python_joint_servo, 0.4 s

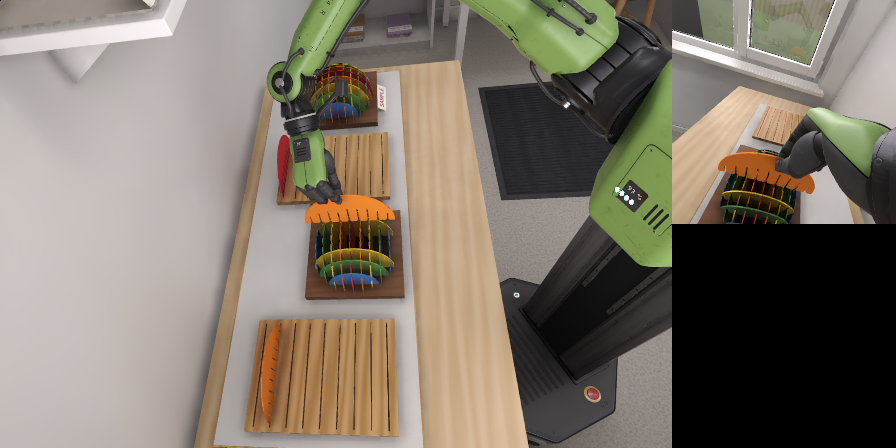R joints -39 127 94 50 96, 445 -316 219, -24 19 -95, 56 82 2, 0, tips 15 40 125, 17 53 126, 6 45 67, -11 42 59. Torso joints 742. Base. Camera 546 135 843, -10 -53 -84, -90 40 -15
arm.servo_j([-0.683, 2.210, 1.649, 0.870, 1.681])
arm.gripper.move(0.000)
arm.move_thumb(0.015, 0.040, 0.125)
arm.move_index(0.017, 0.053, 0.126)
arm.move_middle(0.006, 0.045, 0.067)
arm.move_ring(-0.011, 0.042, 0.059)
torso.move(0.742)
base.move(0.000, 0.000, 0.000)

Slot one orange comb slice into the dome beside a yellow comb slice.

arm.servo_j([-0.682, 2.214, 1.649, 0.869, 1.684])
arm.move_thumb(0.016, 0.046, 0.123)
arm.move_index(0.017, 0.047, 0.124)
arm.move_middle(0.006, 0.045, 0.066)
torso.move(0.694)
